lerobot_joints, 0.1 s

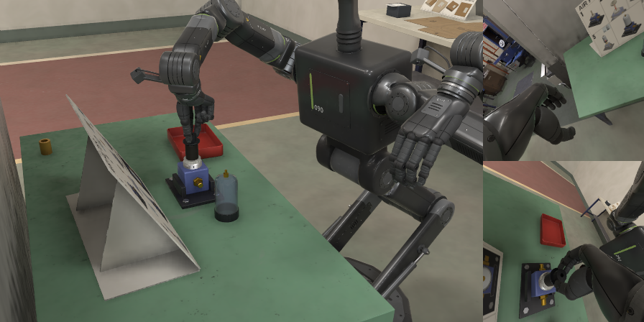R joints 132 -4 -131 58 -39 115 -1, 498 -67 159, 0 0 -100, -71 -70 0, 20, tips 15 29 124, 23 64 124, 6 63 125, -10 40 64, -21 39 58. L joints 18 81 44 115 89 -107 20, 350 458 241, 0 0 -100, -100 0 0, 52, tips 15 -13 124, 21 -80 125, 4 -80 125, -12 -81 122, -28 -83 109. Torso joints 184. Base. Camera 1033 918 652, -51 -73 -45, -82 57 0
{"right_j1.pos": 132.2, "right_j2.pos": -4.3, "right_j3.pos": -131.0, "right_j4.pos": 58.0, "right_j5.pos": -38.7, "right_j6.pos": 115.2, "right_j7.pos": -0.7, "right_grip.pos": 21, "right_thumb_x.pos": 15.0, "right_thumb_y.pos": 28.7, "right_thumb_z.pos": 124.0, "right_index_x.pos": 23.2, "right_index_y.pos": 64.1, "right_index_z.pos": 124.5, "right_middle_x.pos": 6.0, "right_middle_y.pos": 63.0, "right_middle_z.pos": 124.8, "right_ring_x.pos": -9.8, "right_ring_y.pos": 40.4, "right_ring_z.pos": 64.1, "right_little_x.pos": -21.3, "right_little_y.pos": 39.0, "right_little_z.pos": 58.1, "left_j1.pos": 18.3, "left_j2.pos": 80.7, "left_j3.pos": 43.7, "left_j4.pos": 115.4, "left_j5.pos": 89.0, "left_j6.pos": -107.5, "left_j7.pos": 19.7, "left_grip.pos": 54, "left_thumb_x.pos": 14.9, "left_thumb_y.pos": -13.4, "left_thumb_z.pos": 124.2, "left_index_x.pos": 21.0, "left_index_y.pos": -80.3, "left_index_z.pos": 125.4, "left_middle_x.pos": 4.1, "left_middle_y.pos": -80.2, "left_middle_z.pos": 125.2, "left_ring_x.pos": -12.4, "left_ring_y.pos": -81.2, "left_ring_z.pos": 121.6, "left_little_x.pos": -27.5, "left_little_y.pos": -83.0, "left_little_z.pos": 109.3, "t1.pos": 184.2, "forward.pos": 0.0, "left.pos": 0.0, "turn_left.pos": 0.0}

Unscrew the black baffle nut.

{"right_j1.pos": 133.4, "right_j2.pos": -1.7, "right_j3.pos": -124.1, "right_j4.pos": 67.2, "right_j5.pos": -52.7, "right_j6.pos": 113.1, "right_j7.pos": -14.1, "right_grip.pos": 5, "right_thumb_x.pos": 16.7, "right_thumb_y.pos": 50.0, "right_thumb_z.pos": 116.6, "right_index_x.pos": 22.6, "right_index_y.pos": 56.6, "right_index_z.pos": 122.3, "right_middle_x.pos": 5.9, "right_middle_y.pos": 54.6, "right_middle_z.pos": 120.7, "right_ring_x.pos": -9.8, "right_ring_y.pos": 40.4, "right_ring_z.pos": 61.1, "right_little_x.pos": -20.3, "right_little_y.pos": 40.0, "right_little_z.pos": 55.1, "left_j1.pos": 18.4, "left_j2.pos": 80.8, "left_j3.pos": 43.8, "left_j4.pos": 115.5, "left_j5.pos": 89.2, "left_j6.pos": -107.6, "left_j7.pos": 19.8, "left_grip.pos": 54, "left_thumb_x.pos": 15.4, "left_thumb_y.pos": -13.0, "left_thumb_z.pos": 124.2, "left_index_x.pos": 20.9, "left_index_y.pos": -80.5, "left_index_z.pos": 125.4, "left_middle_x.pos": 4.1, "left_middle_y.pos": -79.8, "left_middle_z.pos": 125.4, "left_ring_x.pos": -12.4, "left_ring_y.pos": -80.4, "left_ring_z.pos": 121.6, "left_little_x.pos": -27.6, "left_little_y.pos": -83.0, "left_little_z.pos": 109.3, "t1.pos": 183.8, "forward.pos": 0.0, "left.pos": 0.0, "turn_left.pos": 0.0}
